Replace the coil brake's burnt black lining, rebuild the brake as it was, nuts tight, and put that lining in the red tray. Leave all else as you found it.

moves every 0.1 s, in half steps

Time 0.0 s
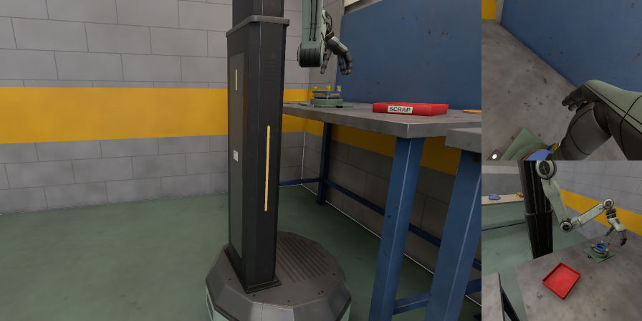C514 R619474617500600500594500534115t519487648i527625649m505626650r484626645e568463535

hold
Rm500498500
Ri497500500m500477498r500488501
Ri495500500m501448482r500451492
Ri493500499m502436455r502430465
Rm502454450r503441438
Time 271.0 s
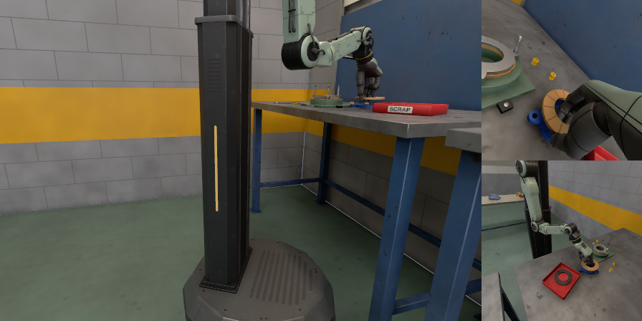C514 R634503553503600502578497562023t519537648i529578649m508578649r487551568e546469478

R474456533500510502500
R459458549500512502500
R449462562500514500500
R444466571500514500500
R442466573500514502500
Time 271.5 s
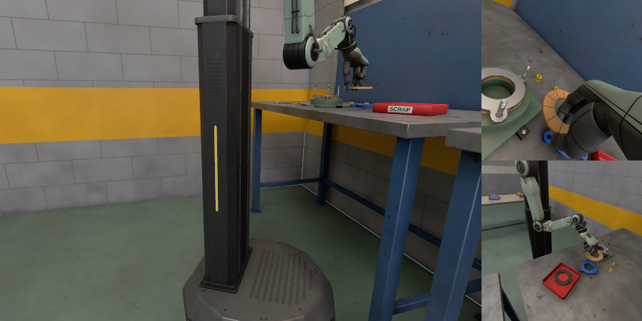C514 R622492567502600502585497552023t519537648i529578649m508578649r487551568e547468484

R444464571500514502500
R442466571500514502500
R442466571500514502500
R443468569502514502500
R445470567502512500500
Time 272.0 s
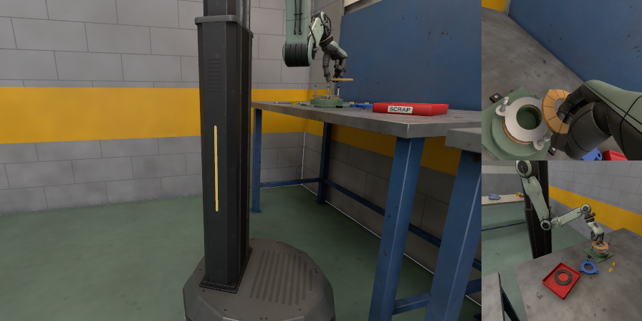C514 R606483587501600502592498539023t519537648i529578649m508578649r487551568e548465499

R452482560500512500500
R459496551500512502500
R475514531502510502500
R489528513502508502500
R496528502
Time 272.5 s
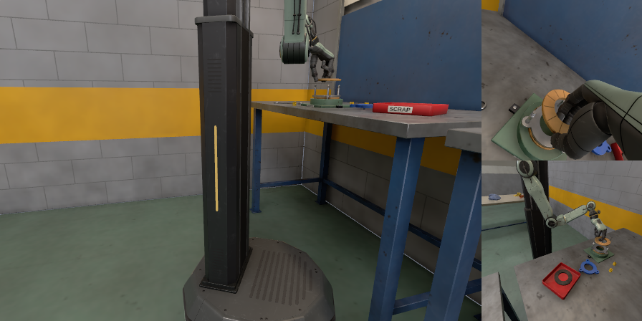C514 R596483598501600502596499530023t519537648i529578649m508578649r487551568e547462508

R500518498
R500508498500500500500
hold
R500500500
hold
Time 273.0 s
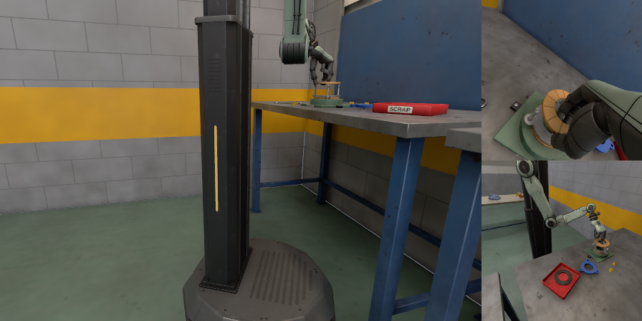C514 R596487598500600502596499528023t519537648i529578649m508578649r487551568e546462507

hold
R500500500500500498500
R500504502
R500506500
R500504500
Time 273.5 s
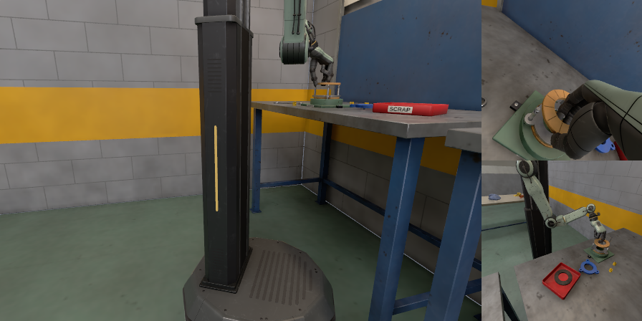C514 R596488598501600502596499528023t519537648i529578649m508578649r487551568e546462507

R500504500
R500506500
R500506500
R500506498i499481494r500501499
hold
